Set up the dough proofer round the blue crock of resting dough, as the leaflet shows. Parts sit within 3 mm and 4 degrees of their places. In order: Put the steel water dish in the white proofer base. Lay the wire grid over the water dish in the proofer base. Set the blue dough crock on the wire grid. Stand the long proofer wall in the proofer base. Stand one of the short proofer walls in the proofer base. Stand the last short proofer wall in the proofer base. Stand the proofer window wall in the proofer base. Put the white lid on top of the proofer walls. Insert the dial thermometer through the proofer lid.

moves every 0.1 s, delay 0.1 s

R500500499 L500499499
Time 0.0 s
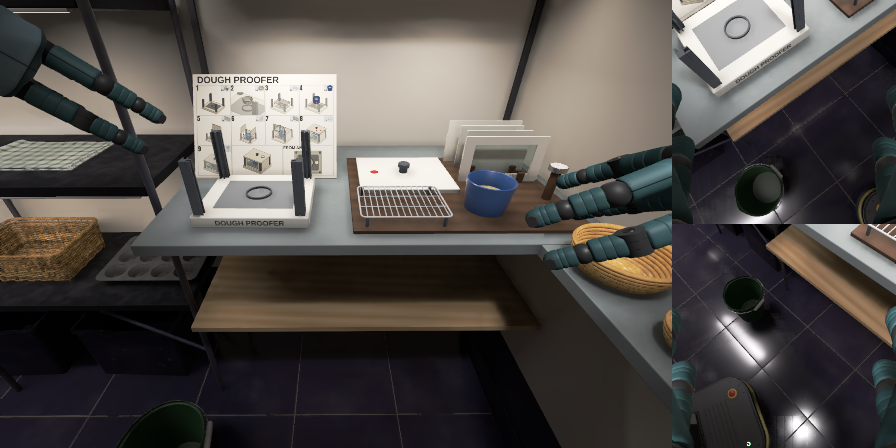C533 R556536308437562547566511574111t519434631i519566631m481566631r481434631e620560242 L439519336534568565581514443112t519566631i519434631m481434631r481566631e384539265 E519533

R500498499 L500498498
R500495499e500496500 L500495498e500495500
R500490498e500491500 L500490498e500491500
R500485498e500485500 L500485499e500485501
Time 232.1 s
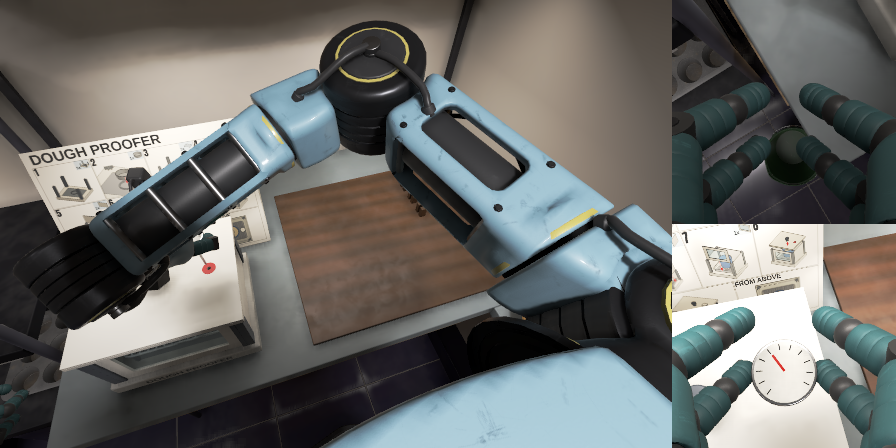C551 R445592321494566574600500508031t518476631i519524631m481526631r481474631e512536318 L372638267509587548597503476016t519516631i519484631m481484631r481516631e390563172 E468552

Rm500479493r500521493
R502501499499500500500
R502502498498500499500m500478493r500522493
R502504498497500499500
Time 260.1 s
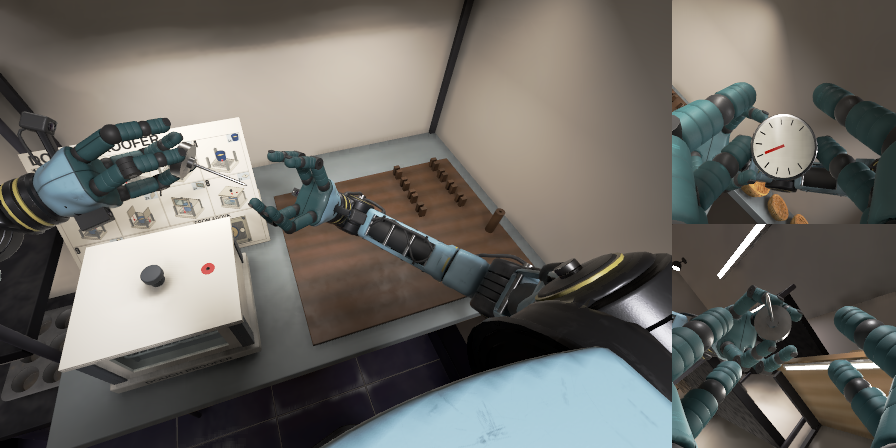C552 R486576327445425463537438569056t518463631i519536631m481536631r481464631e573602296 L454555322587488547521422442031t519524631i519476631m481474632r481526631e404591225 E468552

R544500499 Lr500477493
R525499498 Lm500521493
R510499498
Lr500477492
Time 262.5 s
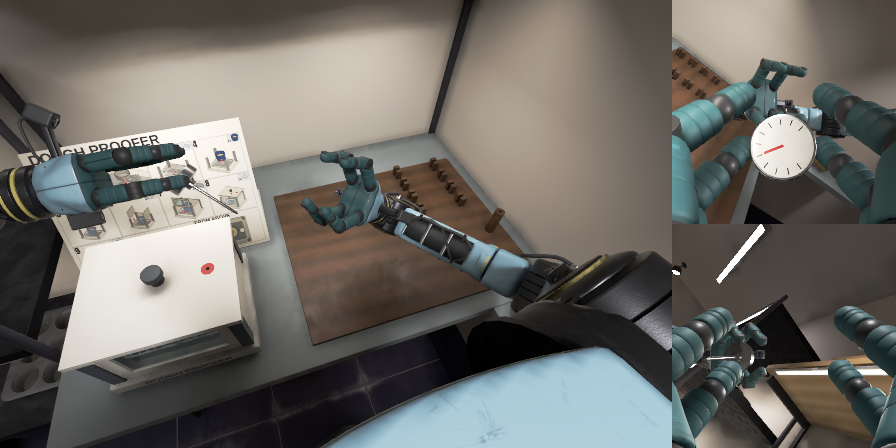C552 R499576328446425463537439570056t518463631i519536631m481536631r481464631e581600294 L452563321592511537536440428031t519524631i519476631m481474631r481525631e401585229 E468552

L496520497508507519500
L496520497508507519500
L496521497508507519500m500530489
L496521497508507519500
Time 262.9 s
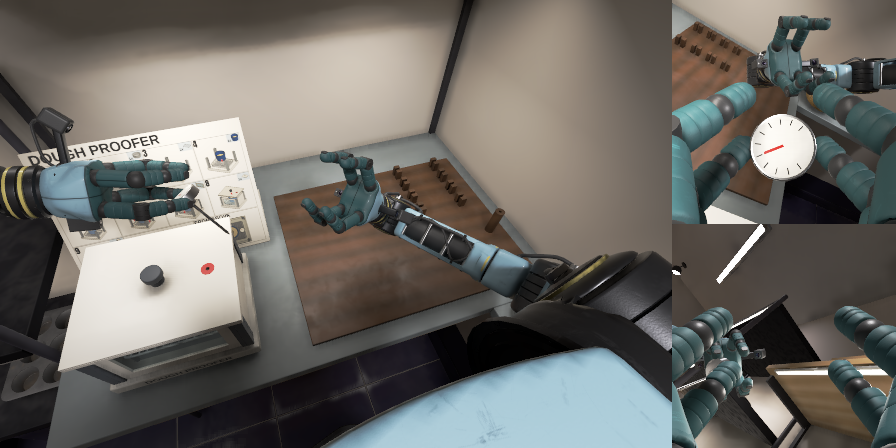C552 R499576328446425463537439570056t518463631i519536631m481536631r481464631e581600294 L450570320591526532541454421031t519524631i519476631m481474631r481525631e400583231 E468552

L496520497508507519500
L497520497508507519500m500531488r500471488
L497520497508507519500
L497521497508507519500
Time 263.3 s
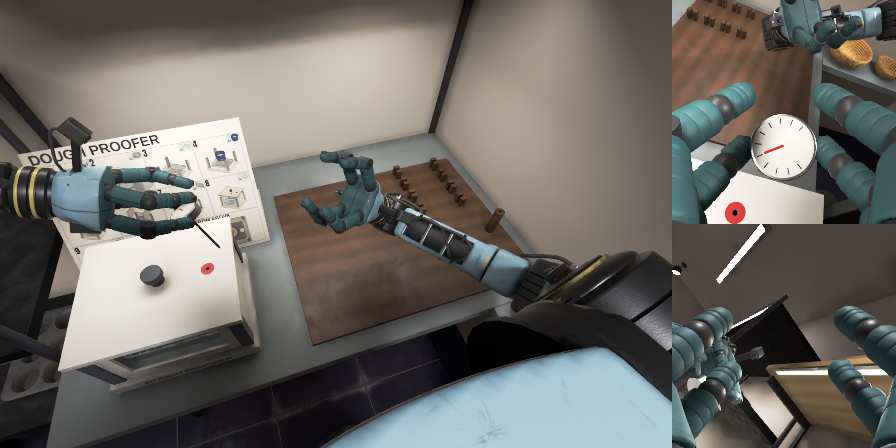C552 R499576328446425463537439570056t518463631i519536631m481536631r481464631e581600294 L449579320585545527542473413031t519524631i519476631m481474631r481525631e399579232 E468552

L496521497508507519500
L497521497508507519500m500532488r500470488
L497519497508507519500m500532487
L497519497507507518500
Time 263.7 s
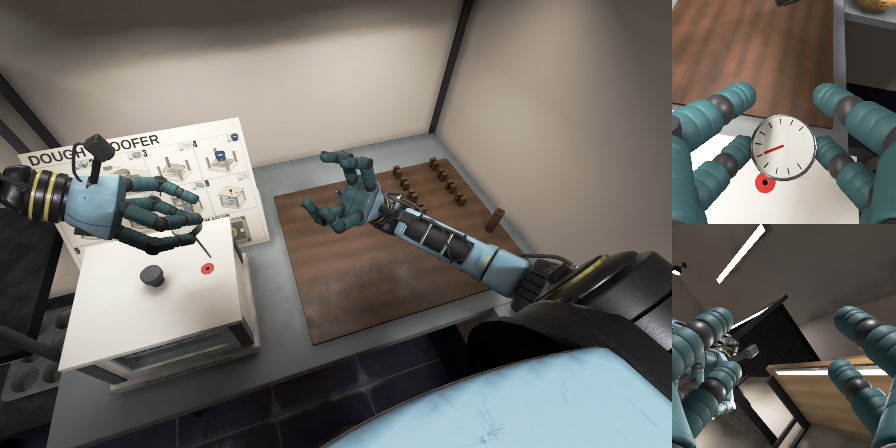C552 R499576328446425463537439570056t518463631i519536631m481536631r481464631e581600294 L448585319577558526539488409031t519524631i519476631m481474631r481525631e398578233 E468552

L498517497505505513500r500470487
L499514498m500533487
L499511498r500469487
L500508498m500533486
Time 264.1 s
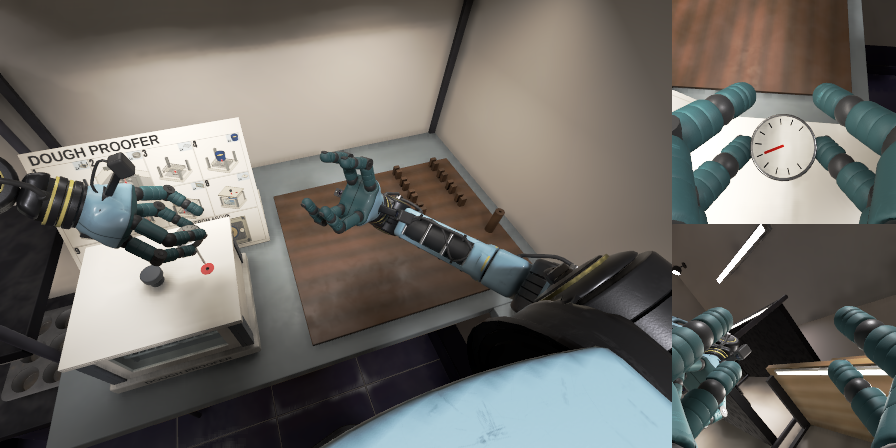C552 R499576328446425463537439570056t518463631i519536631m481536631r481464631e581600294 L447592319569567525535499406031t519524631i519476631m481474631r481525631e397577233 E468552

L500505498
Lm500534486
Lr500468486
hold
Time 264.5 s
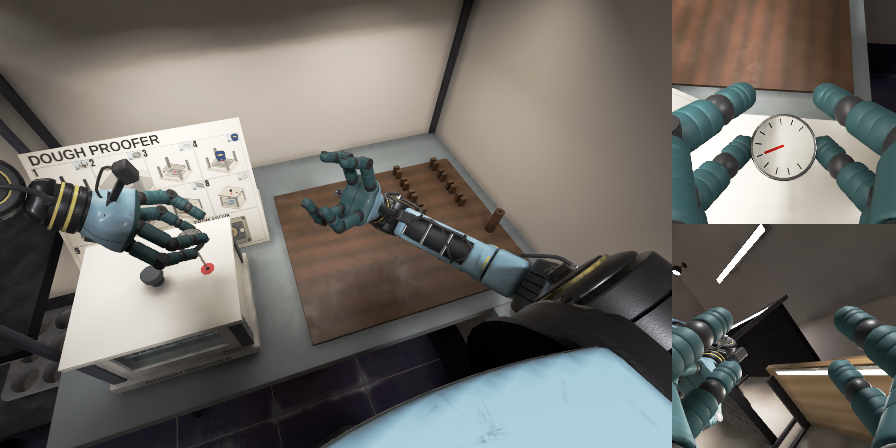C552 R499576328446425463537439570056t518463631i519536631m481536631r481464631e581600294 L447593319569567525535499406031t519524631i519476631m481474631r481525631e398578232 E468552

Lm500534485
hold
L499500499501500500500m500535485
L499501499502499500500
L499502498r500467485
L500503498m500535484
L500503498m500536484
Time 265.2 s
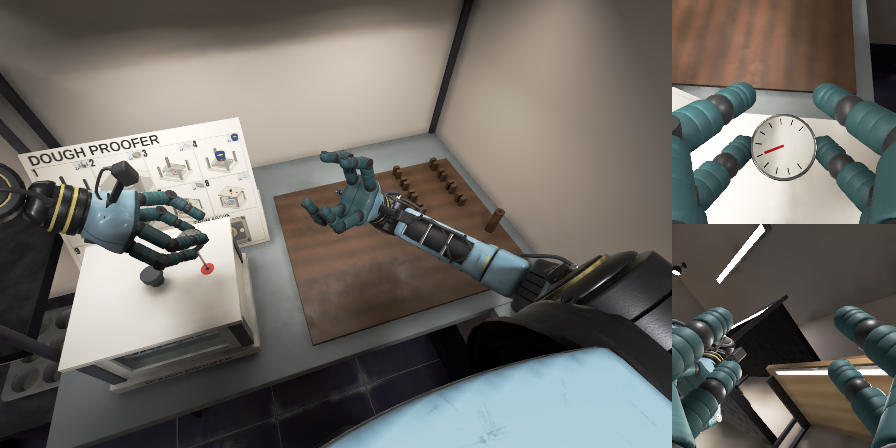C552 R499576328446425463537439570056t518463631i519536631m481536631r481464631e581600294 L446594319569567526536500407031t519524631i519476631m481474631r481525631e397578231 E468552

L500503499
L500503499
L500504499r500466484
L500504498m500536483
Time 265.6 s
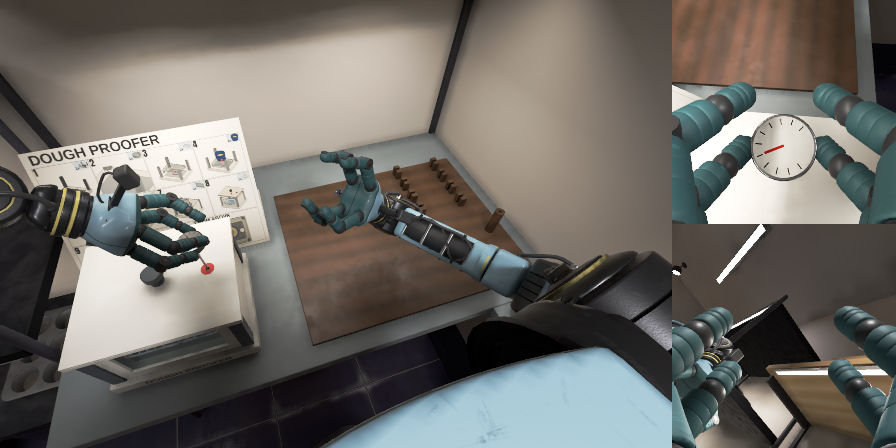C552 R499576328446425463537439570056t518463631i519536631m481536631r481464631e581600294 L446595319569567527536500407031t519524631i519476631m481474631r481525631e397579231 E468552

Lm500537483
hold
hold
Lr500465484
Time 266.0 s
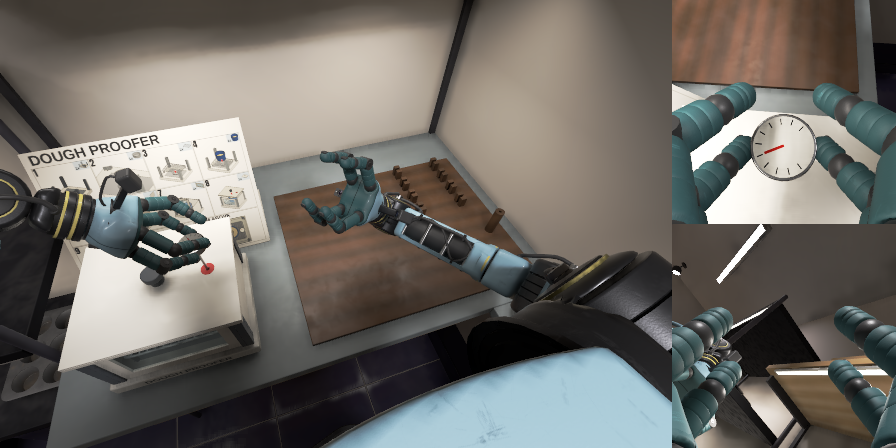C552 R499576328446425463537439570056t518463631i519536631m481536631r481464631e581600294 L446596319569567527536500407031t519524631i519476631m481474631r481525631e397579231 E468552

Lm500537482
L500500499m500538482r500465483
L500504499
L500508499
L500513499
L500516499
L500519499r500464483
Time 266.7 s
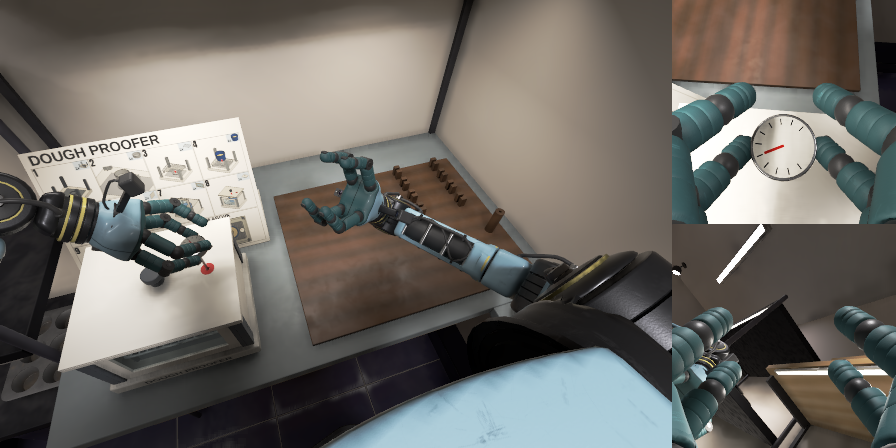C552 R499576328446425463537439570056t518463631i519536631m481536631r481464631e581600294 L446599319569567527536500407031t519524631i519476631m481474631r481525631e398581230 E468552

L500520499m500539481
L500520498
L500519498
L500516498
